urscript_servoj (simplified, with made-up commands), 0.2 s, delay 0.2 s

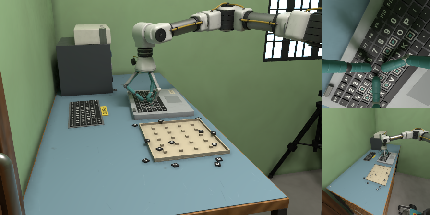R joints 106 62 -108 89 95 -82 -153, 617 -463 8, 0 0 -100, -100 1 0, 20, tips 0 -16 167, 14 8 167, -14 8 167. Torso joints 283. Base. Camera 796 733 415, -19 -93 -33, -98 20 0
servoj([1.8532, 1.0777, -1.8822, 1.5598, 1.6587, -1.4310, -2.6673])
rq_move(226)
set_thumb([0.000, -0.016, 0.167])
set_index([0.014, 0.008, 0.167])
set_middle([-0.014, 0.008, 0.167])
set_torso([0.283])
set_base([0.000, 0.000, 0.0000])

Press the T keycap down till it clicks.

servoj([1.8484, 1.0875, -1.8795, 1.5664, 1.6556, -1.4179, -2.6697])
rq_move(249)
set_thumb([0.000, -0.007, 0.167])
set_index([0.008, 0.005, 0.167])
set_middle([-0.007, 0.004, 0.167])
set_base([0.000, 0.000, 0.0002])
